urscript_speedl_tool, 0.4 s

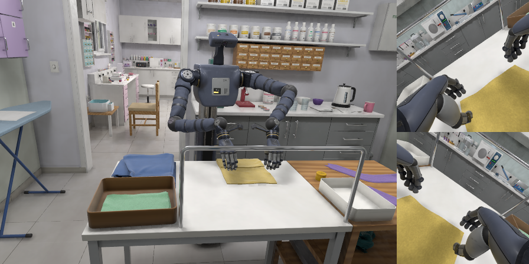R 190 536 1132, 15 99 -7, 18 -9 -98, 42, tips 15 18 124, 21 75 125, 4 75 125, -13 76 122, -28 78 109. L 371 534 1152, -13 99 -10, -4 9 100, 42, tips 15 -18 124, 21 -75 125, 4 -75 125, -13 -76 122, -28 -78 110. Base. Camera 614, 1 31 95, 100 -4 0

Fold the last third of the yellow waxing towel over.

speedl(in_tool([-0.009, 0.066, 0.055, 0.14, 0.01, 0.01]), a=5) # right
rq_move(143) # right
set_thumb([0.000, 0.000, 0.000]) # right
set_index([0.000, 0.000, 0.000]) # right
set_middle([0.000, 0.000, 0.000]) # right
set_ring([0.000, 0.000, 0.000]) # right
set_little([0.000, 0.000, 0.000]) # right
speedl(in_tool([-0.017, -0.067, 0.053, -0.12, 0.01, -0.01]), a=5) # left
rq_move(142) # left
set_thumb([0.000, 0.000, 0.000]) # left
set_index([0.000, 0.000, 0.000]) # left
set_middle([0.000, 0.000, 0.000]) # left
set_ring([0.000, 0.000, 0.000]) # left
set_little([0.000, 0.000, 0.000]) # left
set_base([0.000, 0.000, 0.000])
